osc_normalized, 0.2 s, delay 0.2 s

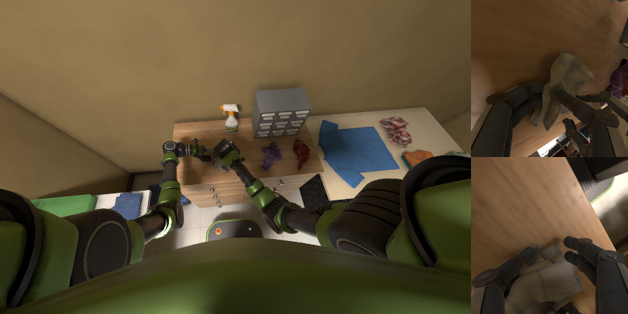R 472 2 183, -15 9 -99, -83 53 17, 40, tips 0 -29 146, 12 28 147, -12 28 146. L 532 99 188, 6 -61 -79, 8 -79 61, 15, tips 0 18 144, 12 -14 146, -12 -14 146. Base. Camera 97 -4 1015, 45 -4 -89, -8 -100 0

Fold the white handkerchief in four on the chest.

[0.000, 0.000, 0.000, 0.000, 0.000, 0.000, 0.37, 0.000, 0.000, 0.000, 0.000, 0.000, 0.000, 0.000, 0.000, 0.000, 0.001, -0.003, 0.001, 0.179, 0.022, -0.002, 0.17, 0.000, 0.000, 0.000, 0.000, -0.012, -0.002, 0.000, -0.016, -0.003, 0.000, 0.000, 0.000]
